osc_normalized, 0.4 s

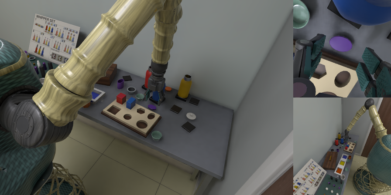R 643 -325 77, 2 0 -100, 9 -100 0, 67. Base. Camera -137 -627 765, 71 32 -63, 48 -87 10

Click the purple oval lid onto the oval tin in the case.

[0.006, 0.015, -0.181, 0.000, 0.000, 0.000, -0.20, 0.000, 0.000, 0.000]
